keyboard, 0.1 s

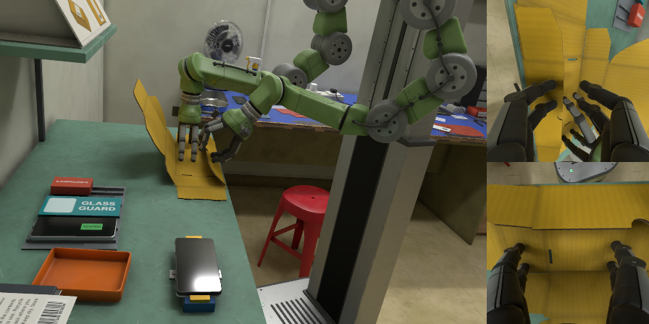R -117 482 1234, -1 100 0, 17 0 -99, 126, tips 18 -74 147, 18 75 147, -18 74 147, -18 -74 147. L -41 435 1117, -64 77 -7, -76 -64 -15, 34, tips 18 25 146, 18 -25 146, -18 -25 147, -18 26 146. Base. Camera 1336, 5 38 92, 99 -13 0

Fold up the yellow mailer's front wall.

R> x8 L> d1 r2 s2 i1 l3 z15 thumb 0 5 0 index 0 -7 1 middle 0 -5 0 ring 0 6 0
